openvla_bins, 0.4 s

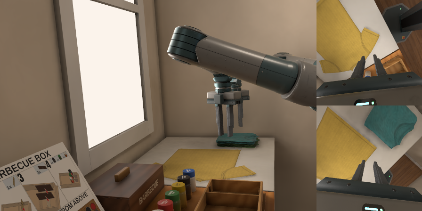R 381 93 1565, 8 99 13, 98 -10 17, 32. L 268 109 1275, 8 99 13, 70 4 -71, 32. Base. Camera 1258, -8 -99 -13

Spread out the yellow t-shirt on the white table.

132 148 144 130 157 131 65 151 146 143 124 70 120 64 128 128 128
